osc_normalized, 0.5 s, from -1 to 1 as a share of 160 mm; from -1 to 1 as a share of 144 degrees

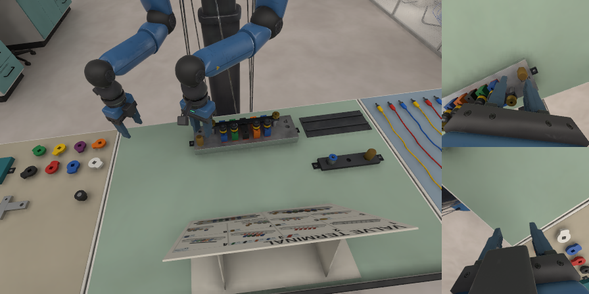R 337 -329 87, 0 0 -100, 92 -40 0, 60. L 386 -71 108, 0 0 -100, -52 -85 0, 36. Base. Camera 870 23 659, -60 -5 -80, 1 100 -7

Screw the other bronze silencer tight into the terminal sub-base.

[0.000, 0.000, 0.000, 0.000, 0.000, 0.000, -0.28, 0.109, 0.778, 0.052, 0.000, 0.000, 0.140, 0.12, 0.000, 0.000, 0.000]
